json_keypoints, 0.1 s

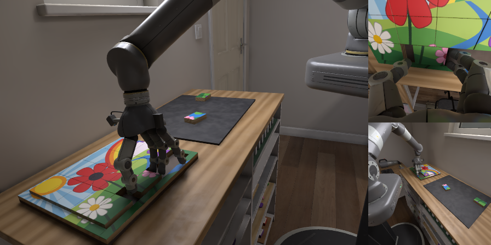R 210 661 49, -16 6 -98, 45 -88 -13, 88, tips 0 -58 176, 30 54 178, 0 54 178, -30 110 168. Base. Camera -306 838 385, 81 -46 -36, -52 -85 -8
{"arm": {"points": [229.6, 653.5, 167.3, 185.5, 708.9, 56.2, 234.4, 613.2, 42.0], "thumb": [0.0, -57.9, 175.9], "index": [30.3, 53.8, 178.3], "middle": [0.0, 53.8, 178.2], "ring": [-30.3, 110.2, 167.6]}, "base": [0.0, 0.0, 0.000]}

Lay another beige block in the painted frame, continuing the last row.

{"arm": {"points": [225.4, 663.8, 167.1, 180.9, 719.3, 56.5, 229.0, 624.3, 41.8], "thumb": [0.0, -56.9, 175.9], "index": [30.3, 54.7, 178.2], "middle": [0.0, 53.8, 178.1], "ring": [-30.3, 120.8, 160.0]}}
